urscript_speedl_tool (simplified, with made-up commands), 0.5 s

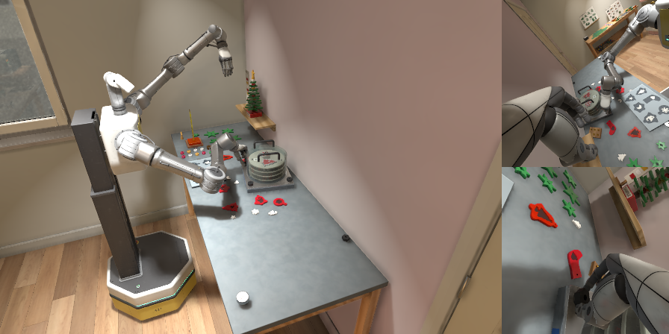R -68 986 1659, 36 93 -12, 33 0 94, 10, tips 16 35 133, 17 74 136, 7 48 68, -11 47 60. L -177 527 1984, 1 100 0, -37 0 93, 38, tips 14 -24 134, 25 -78 136, 7 -78 136, -11 -78 131. Base. Camera 1845, -2 52 85, 100 3 0

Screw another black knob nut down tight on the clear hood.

right: speedl(in_tool([0.007, -0.022, -0.003, -0.01, 0.01, -0.02]), a=5)
right: rq_move(255)
right: set_thumb([-0.002, 0.000, 0.001])
right: set_index([0.003, -0.007, -0.009])
right: set_middle([0.000, 0.000, 0.000])
right: set_ring([0.000, 0.000, 0.000])
left: speedl(in_tool([0.001, 0.001, -0.001, 0.00, 0.00, 0.00]), a=5)
left: rq_move(162)
left: set_thumb([0.000, 0.000, 0.000])
left: set_index([0.000, 0.000, 0.000])
left: set_middle([0.000, 0.000, 0.000])
left: set_ring([0.000, 0.000, 0.000])
set_base([0.000, 0.000, 0.000])
